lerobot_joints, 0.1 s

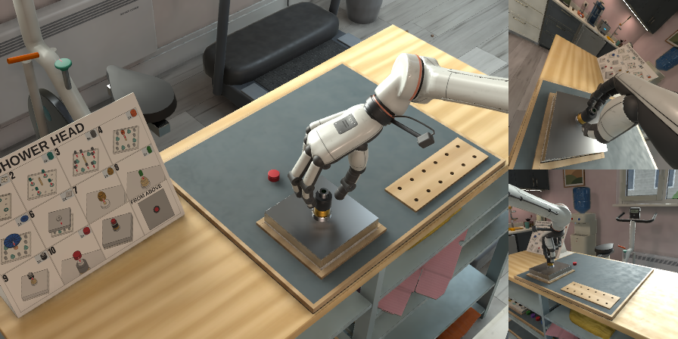R joints 0 -3 113 29 68 -106, 534 161 974, 6 12 -99, 42 90 13, 45, tips 21 33 177, 34 100 178, 9 100 178, -14 57 94, -30 55 85. Torso joints 373. Base. Camera -118 938 2008, 54 -48 -69, -67 -74 0
{"j1.pos": -0.2, "j2.pos": -2.7, "j3.pos": 112.6, "j4.pos": 29.4, "j5.pos": 68.3, "j6.pos": -105.7, "grip.pos": 33, "thumb_x.pos": 21.2, "thumb_y.pos": 33.4, "thumb_z.pos": 176.6, "index_x.pos": 33.6, "index_y.pos": 99.5, "index_z.pos": 177.9, "middle_x.pos": 8.6, "middle_y.pos": 100.0, "middle_z.pos": 178.1, "ring_x.pos": -13.9, "ring_y.pos": 57.4, "ring_z.pos": 94.0, "little_x.pos": -30.5, "little_y.pos": 55.4, "little_z.pos": 84.9, "t1.pos": 373.5, "forward.pos": 0.0, "left.pos": 0.0, "turn_left.pos": 0.0}

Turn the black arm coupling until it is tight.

{"j1.pos": -0.6, "j2.pos": -2.9, "j3.pos": 113.3, "j4.pos": 29.8, "j5.pos": 67.6, "j6.pos": -105.6, "grip.pos": 18, "thumb_x.pos": 21.2, "thumb_y.pos": 45.4, "thumb_z.pos": 176.6, "index_x.pos": 33.6, "index_y.pos": 88.6, "index_z.pos": 177.9, "middle_x.pos": 8.6, "middle_y.pos": 87.9, "middle_z.pos": 178.1, "ring_x.pos": -14.0, "ring_y.pos": 57.3, "ring_z.pos": 93.6, "little_x.pos": -30.2, "little_y.pos": 55.4, "little_z.pos": 85.0, "t1.pos": 373.5, "forward.pos": 0.0, "left.pos": 0.0, "turn_left.pos": 0.0}
